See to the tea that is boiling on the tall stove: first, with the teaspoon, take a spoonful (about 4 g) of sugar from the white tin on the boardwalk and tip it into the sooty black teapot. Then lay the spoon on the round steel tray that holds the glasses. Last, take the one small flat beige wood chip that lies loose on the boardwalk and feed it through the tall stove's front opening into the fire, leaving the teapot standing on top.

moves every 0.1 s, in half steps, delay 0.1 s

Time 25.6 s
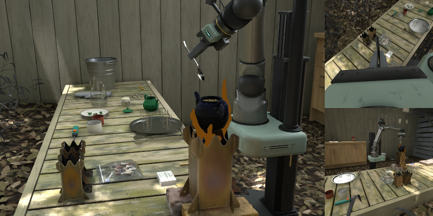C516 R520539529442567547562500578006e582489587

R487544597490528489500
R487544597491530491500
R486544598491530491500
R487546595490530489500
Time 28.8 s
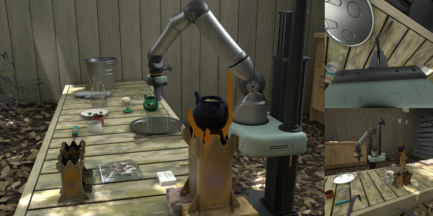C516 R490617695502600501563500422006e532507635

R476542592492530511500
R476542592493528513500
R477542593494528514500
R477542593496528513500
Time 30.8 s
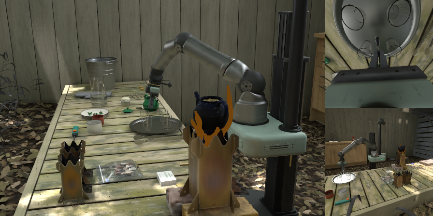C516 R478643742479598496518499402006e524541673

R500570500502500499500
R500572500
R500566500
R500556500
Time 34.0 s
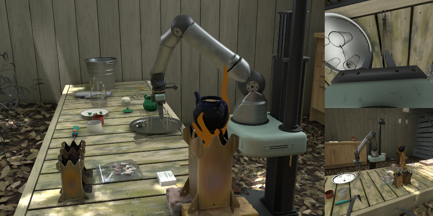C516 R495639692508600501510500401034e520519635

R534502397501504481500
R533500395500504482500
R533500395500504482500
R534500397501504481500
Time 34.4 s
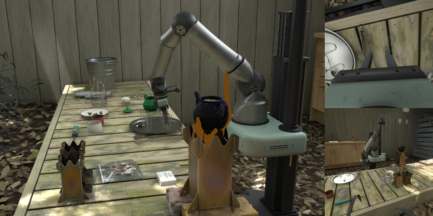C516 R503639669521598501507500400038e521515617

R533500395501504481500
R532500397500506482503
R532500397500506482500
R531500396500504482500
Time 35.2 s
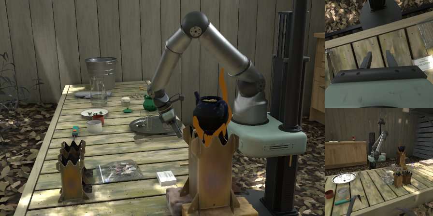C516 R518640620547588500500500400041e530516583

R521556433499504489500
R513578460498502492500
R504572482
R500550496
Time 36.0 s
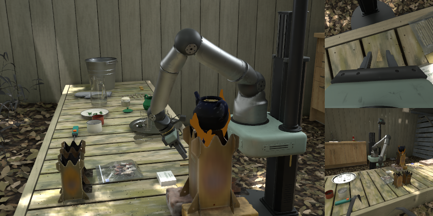C516 R521657610553585499499500400041e522530576

R498520501
R497540499501502502500
R499546498
R499540498
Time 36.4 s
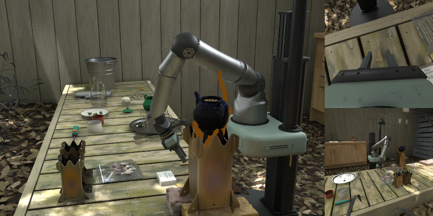C516 R521663610553585499498500400041e520533576

R499524498
R499508498
hold
R500500500500500500473
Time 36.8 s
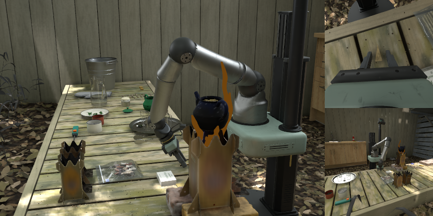C516 R521667609553585499498500400041e517538576

hold
hold
hold
R500496500
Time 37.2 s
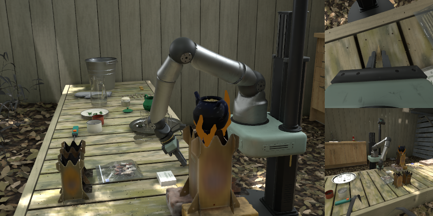C516 R521667609553585499498500400017e517538576

R500480500
R500458500
R500434500
R500418500
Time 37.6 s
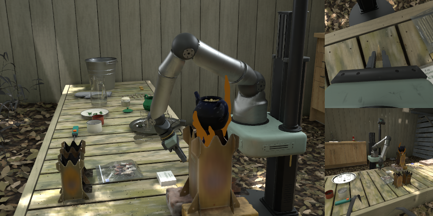C516 R521661609552585499498500400017e519534576

R500414500
R501420502
R500436500
R502456499
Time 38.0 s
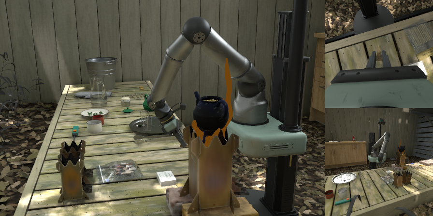C516 R521641609552585499498500400017e532518577

R500478500
R500494500
hold
hold
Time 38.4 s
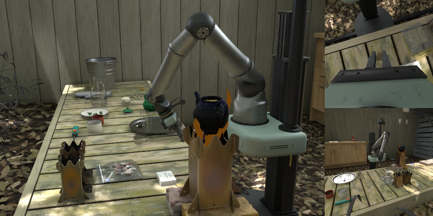C516 R521638609552585499498500400017e533516578

R500500500
hold
B501497500
B501489500
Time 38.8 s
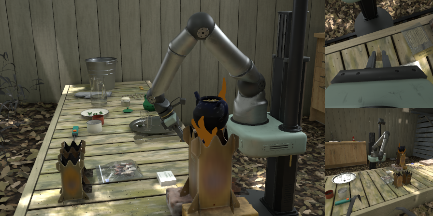C516 R521638609553585499498500400017e533516578

B500477500
B500465500
B500455500
B500448500
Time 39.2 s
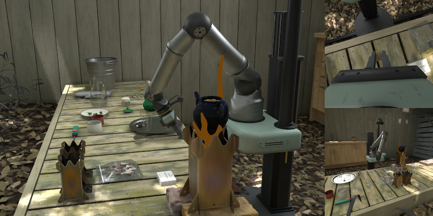C516 R518638621553585499498500400017e531516587

B501442500
B501437500
B500435500
B500437500
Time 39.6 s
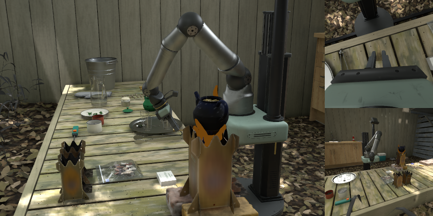C516 R514638647553585499498500400017e527516611

B501440500
B501444500
B500451500
B500461500
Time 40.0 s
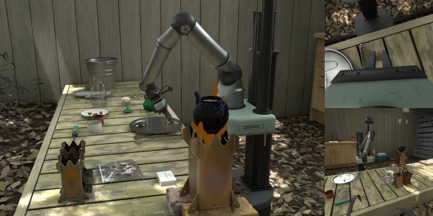C516 R509638672553585499498500400017e522516638

B500471500
B500483500
B500494500
hold
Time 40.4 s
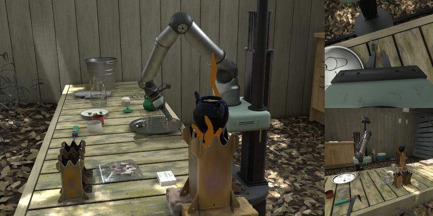C516 R507638683553585499498500400017e519516651

hold
hold
hold
R509498486500490500500
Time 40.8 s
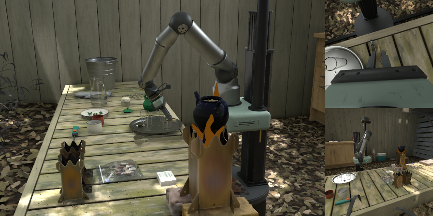C516 R507638683553585499498500400017e519516651

R516496471501480497500
R525496457502472495500
R529496451500466496500
R529494448501464497500
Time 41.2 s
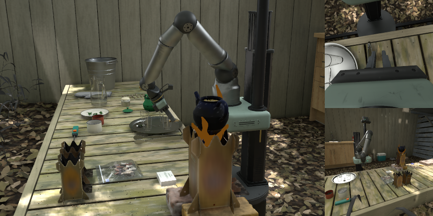C516 R511638676554584508514501401017e524515647

R529494448503464496500
R529494447503464496500
R527494448503466496500
R527494448503466496500
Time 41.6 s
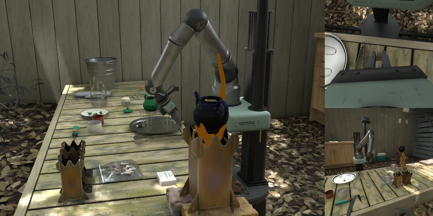C516 R517636664551582524541501409017e534513639

R529494447503464496500
R529494448503464496500
R527494448503464496500
R527494448503464496500
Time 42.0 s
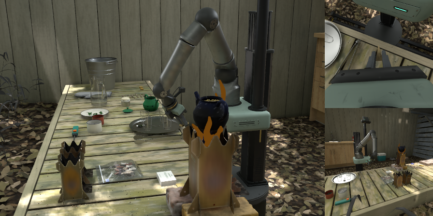C516 R523635653545580539564502423017e545512632

R527494448503464496500
R526494446505464497500
R524494447505466497500
R524496447504466498500
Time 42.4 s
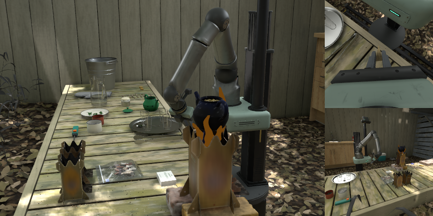C516 R529634641534578553583502444017e556512627

R524496447504464498500
R526494446504464500500
R526494446504464500500
R525494444504464500500
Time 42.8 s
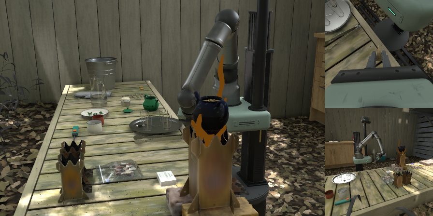C516 R534632629518576563595503469017e565514623

R523494445504464500500
R523494445504466500500
R521496446504468500500
R518496457503472501500
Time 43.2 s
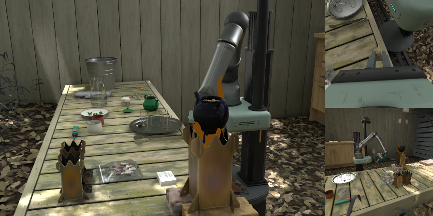C516 R540631617501574568600503495017e574516620

R514498470502480499500
R508498485502490499500
hold
hold
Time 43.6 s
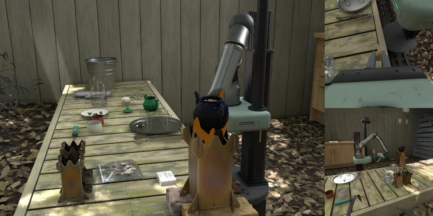C516 R542630611492572569600503508017e579518618

hold
hold
hold
R499500498
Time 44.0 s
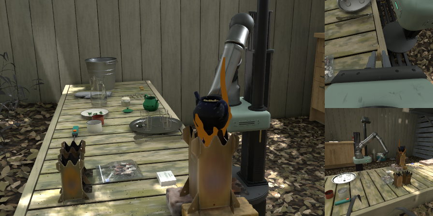C516 R542630611492572568600503508017e579518618

hold
hold
hold
hold
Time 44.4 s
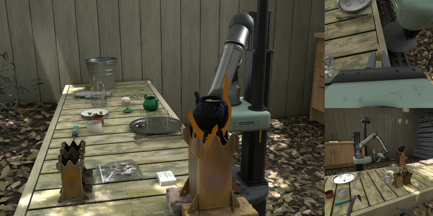C516 R542630611492573568600503508017e579518618

R506500486501490502500
R513498468501480502500
R519496454503472501500
R520494447504466503500
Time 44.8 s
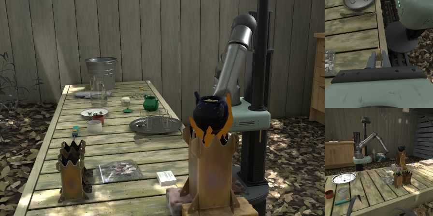C516 R544630606485572568598504518017e582519618

R524494442504464503500
R523494441504464503500
R521494441504464503500
R523496441504464503500
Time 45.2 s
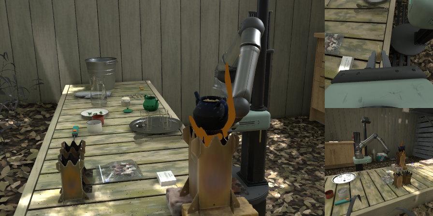C516 R549629592463569562588505547017e591523615

R522494439504464503500
R524494438504464503500
R525494440502464504500
R525494440502464504500
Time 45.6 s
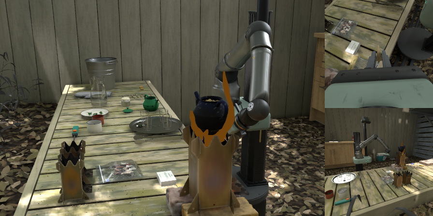C516 R554627580448567553574505567017e596526614

R524496438502464504500
R523496436502464504500
R524494438500464504500
R524494438501464506500
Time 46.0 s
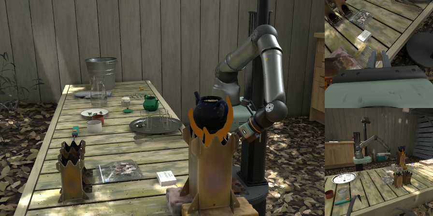C516 R559626566434565538553505585017e602530613

R526494437501464506500
R527494434500464504500e514512497
R526494437500464504500e504508495
R526494437500464504500e500508496
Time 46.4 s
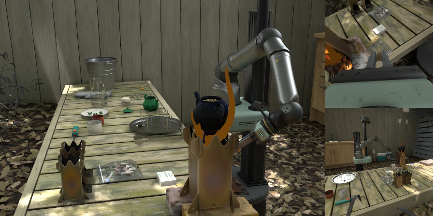C516 R564625552424562518528506596017e607533613

R527494436500464504500e500510496
R526494432500464504500e502510495
R523496427498464505500
R519500420496466505500
